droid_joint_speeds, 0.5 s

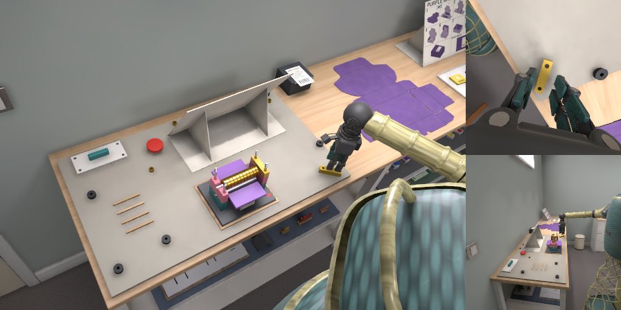R joints 131 109 46 119 -103 -92 -23, 452 -631 79, 0 0 -100, 62 -78 0, 36. Torso joints 728. Base. Camera 130 248 1097, 43 -46 -78, -65 -76 10

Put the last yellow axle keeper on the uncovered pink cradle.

[-0.01, 0.00, -0.02, -0.01, 0.00, 0.03, -0.01, 0.68, 0.000, 0.000, 0.000, 0.000]
